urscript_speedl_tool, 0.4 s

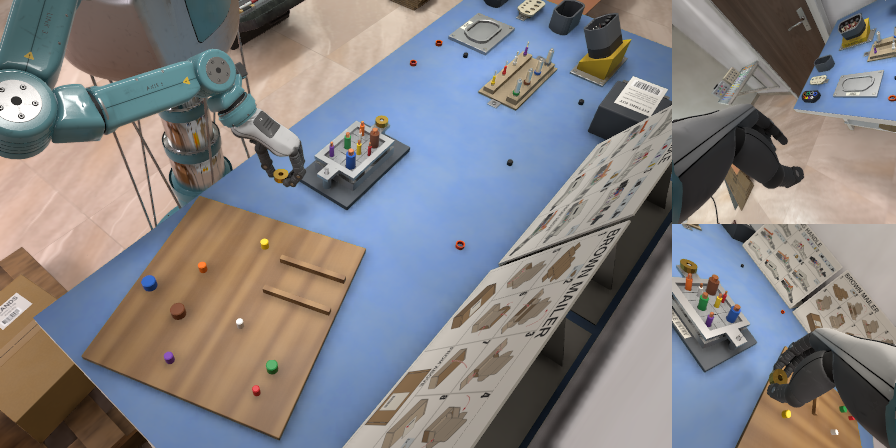R -97 746 719, 0 100 0, 92 0 -40, 19, tips 15 28 124, 24 62 125, 6 62 125. L 102 610 1516, 0 100 0, -95 0 -31, 26, tips 15 -18 124, 15 -75 125, 7 -43 74. Base. Camera 858, 0 78 63, 100 0 0

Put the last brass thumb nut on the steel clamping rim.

speedl(in_tool([0.186, 0.097, 0.007, 0.01, 0.00, 0.13]), a=5) # right
rq_move(245) # right
set_thumb([0.000, 0.000, 0.000]) # right
set_index([0.000, 0.000, 0.000]) # right
set_middle([0.000, 0.000, 0.000]) # right
speedl(in_tool([0.000, 0.000, 0.000, 0.00, 0.00, 0.00]), a=5) # left
rq_move(185) # left
set_thumb([0.000, 0.000, 0.000]) # left
set_index([0.000, 0.000, 0.000]) # left
set_middle([0.000, 0.000, 0.000]) # left
set_base([0.000, 0.000, 0.000])
